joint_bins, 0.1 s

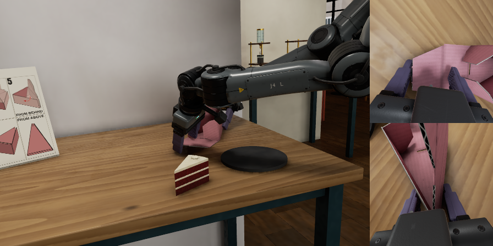R joints 39 -12 49 45 -42 -83 -71, 610 -126 20, 11 69 -72, 99 -15 0, 46. L joints 25 -10 10 65 -29 -68 11, 634 102 29, 34 -36 -87, -23 -93 30, 70. Torso joints 485. Base. Camera 254 907 306, 41 -88 -24, -91 -41 -6

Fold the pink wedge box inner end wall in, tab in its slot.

128 128 128 128 128 128 128 109 128 127 129 130 127 127 128 188 128 128 128 128
